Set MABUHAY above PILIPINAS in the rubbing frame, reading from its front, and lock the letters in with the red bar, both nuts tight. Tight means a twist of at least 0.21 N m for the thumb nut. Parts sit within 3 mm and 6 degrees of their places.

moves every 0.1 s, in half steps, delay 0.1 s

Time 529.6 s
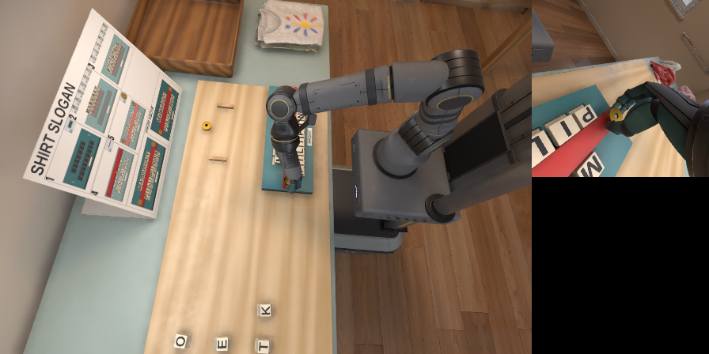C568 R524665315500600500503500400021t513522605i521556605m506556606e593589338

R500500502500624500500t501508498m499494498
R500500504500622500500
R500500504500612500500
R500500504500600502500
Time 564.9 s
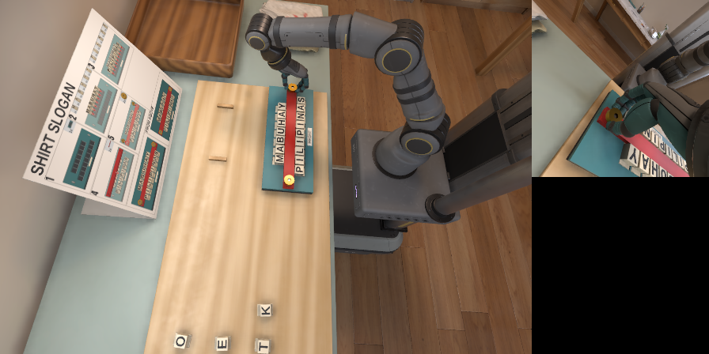C568 R530665391500600500599500483020t513521605i521554606m505554605e575602366

hold
R498500502500494500500t503507499i499495499m500498499
R498500502500486500500t501502500i500498500m500499500e497498486
R500498502500466500500t500499500i500501500m500501500
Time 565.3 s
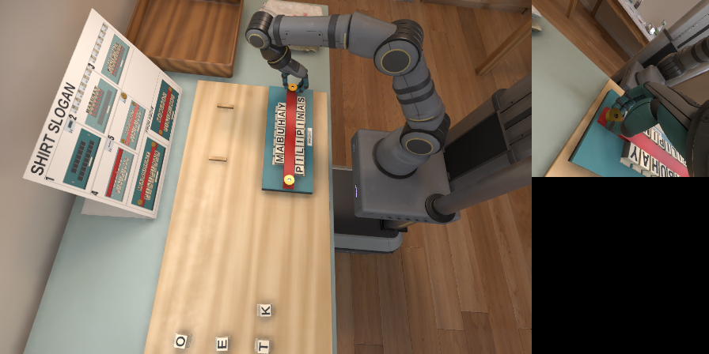C568 R530665391500600500599500483021t513522605i521555606m505555605e575602366

R500498502500444500500t500498500m500501500
R500500502500414500500t500498500i500501500m500502500
R500500500500392500500t500497500i500502500m500502500
R500498500500376500500t500496500i500506500m500505500
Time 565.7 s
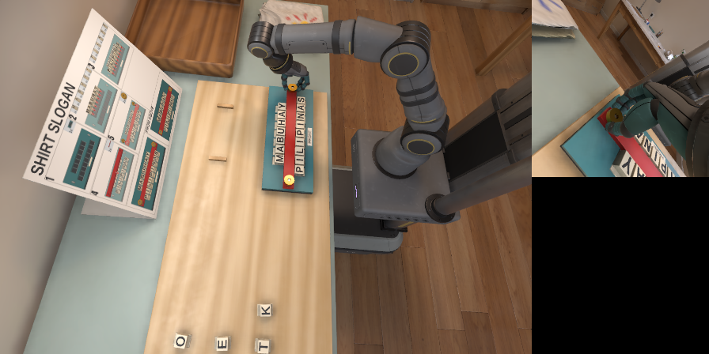C568 R530665391500600500595501530025t513519605i521557606m505557606e578598360

R500498500500372500500t500498499i499505499
R500498500500372500500t500499499
R500498498502372500500t500501500
R500498500502372500500
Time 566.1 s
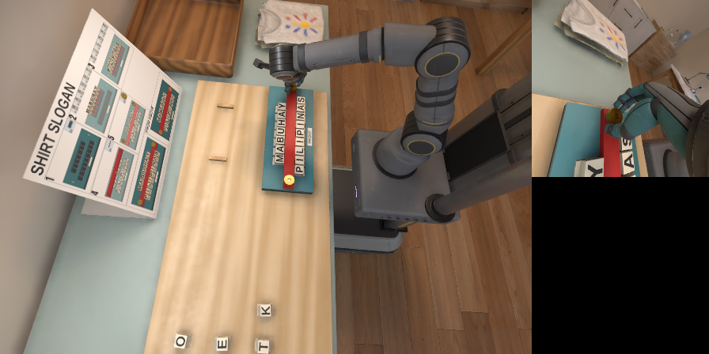C568 R530665391500600499545501589032t513517604i520562605m505561606e592589353

R500500500500372500500
R502500500498374500500i500499500
R502500500498376500500
R500498502500384502500
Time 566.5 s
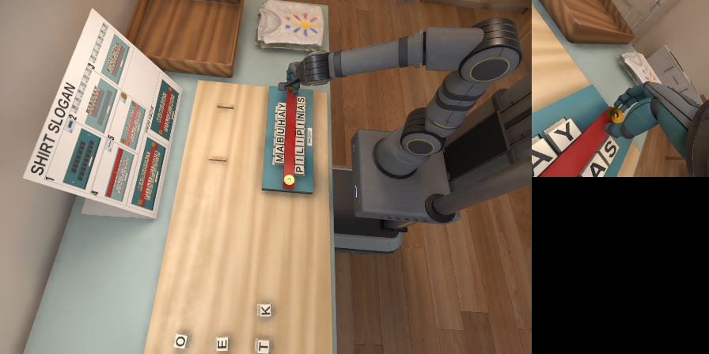C568 R530665391501600499477501597031t513518605i520561605m505561606e605586348

R500498502500396502500
R498498504500412502500
R498498504498424502500
R498500504498432502500
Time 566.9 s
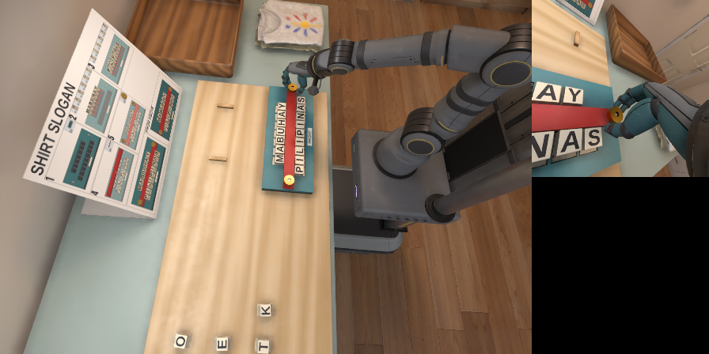C568 R530665391501600500421501561031t513518605i520561605m505561606e616585346

R498500502498436500500
R498500502500432500500
R498500500500426500500
R498500500500410500500
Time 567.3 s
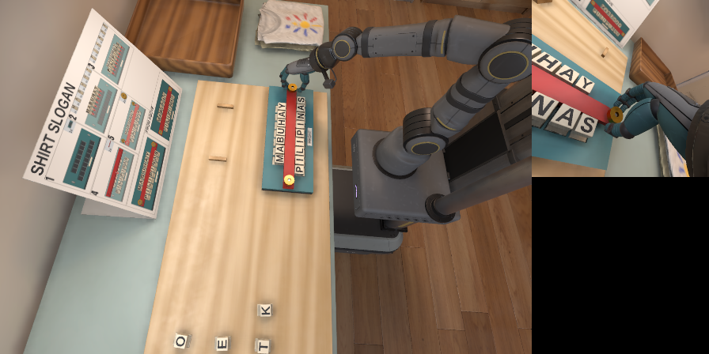C568 R530666391501600499403501523031t513518605i520561605m505561606e615585350

R498498500500396502500
R496498502500382502500
R496498502498376502500
R496500500498372502500e388532540
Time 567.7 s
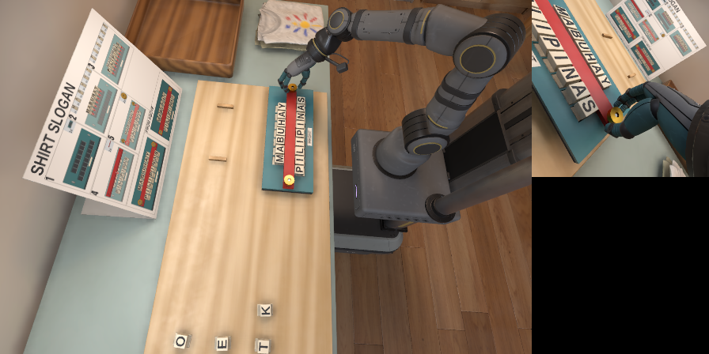C568 R530665391501600500406501466031t513518605i520561605m505561606e606586352

R498500500498370500500
R500500500498370500500
R500502500498370498500
R500502500498372500500
